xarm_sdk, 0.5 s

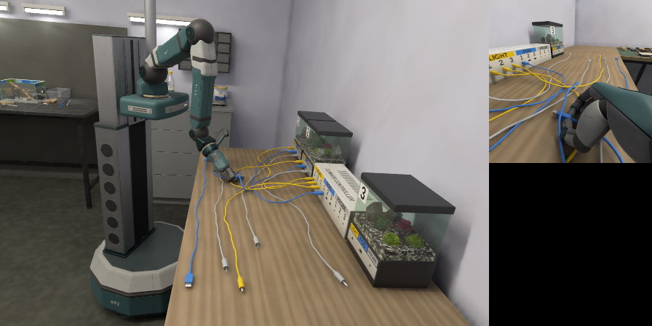R 514 -178 -1, 59 26 -76, 40 -91 0, 0, tips 18 33 108, 19 52 110, 6 44 67. Base. Camera 833 -1240 491, -25 90 -35, 95 29 8
arm.set_servo_cartesian([514.4, -178.0, -0.6, 179.8, -40.2, 24.0])
arm.set_gripper_position(0)
arm.move_thumb(17.6, 33.3, 107.9)
arm.move_index(19.1, 51.9, 109.8)
arm.move_middle(6.1, 43.9, 67.2)
base.move(0.0, 0.0, 0.0)

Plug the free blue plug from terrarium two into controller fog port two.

arm.set_servo_cartesian([489.3, -198.9, 17.8, 179.8, -40.1, 20.3])
arm.set_gripper_position(3)
arm.move_thumb(20.6, 58.3, 89.0)
arm.move_index(25.2, 26.7, 86.4)
arm.move_middle(6.1, 44.4, 63.1)
